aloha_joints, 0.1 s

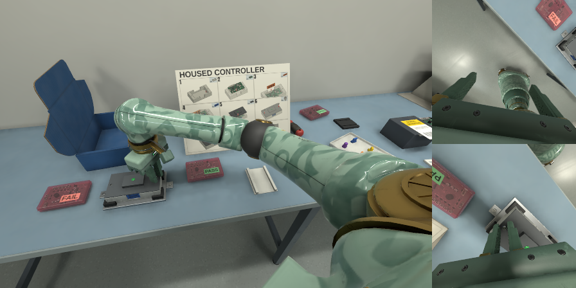R joints 74 24 -63 86 111 -129 -108, 546 -136 56, 0 -1 -100, -46 89 -1, 16. L joints 126 52 -101 110 147 -115 96, 456 242 242, 0 0 -100, 0 -100 0, 110. Torso joints 274. Base. Head -39 41. Camera 158 -53 496, 58 -47 -66, -63 -78 0
[2.207, 0.904, -1.761, 1.927, 2.559, -2.006, 1.672, 1.00, 1.291, 0.421, -1.098, 1.499, 1.932, -2.257, -1.880, 0.14, 0.274, 0.000, 0.000, 0.000, -0.681, 0.724]

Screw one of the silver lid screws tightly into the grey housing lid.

[2.208, 0.904, -1.761, 1.928, 2.559, -2.006, 1.672, 1.00, 1.245, 0.401, -1.028, 1.500, 1.925, -2.329, -2.338, 0.14, 0.274, 0.000, 0.000, 0.000, -0.680, 0.724]
